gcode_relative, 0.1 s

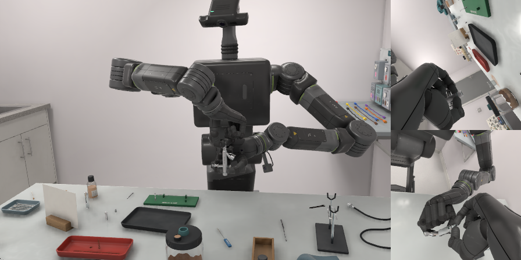R 443 -36 217, -4 3 -100, -69 72 5, 0, tips 17 36 106, 19 54 108, 6 44 68, -10 41 61, -21 40 55. L 450 -47 151, 92 -34 -22, 35 94 0, 0, tips 18 -35 106, 19 -55 108, 7 -45 62, -11 -43 55, -23 -42 51. Base. Camera 1377 -72 502, -97 -5 -24, -4 100 -4

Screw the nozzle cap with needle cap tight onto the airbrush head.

T1 G91 G1 X0.5 Y-0.2 Z0.0 A0.0 B0.0 C-7.7 S0.3
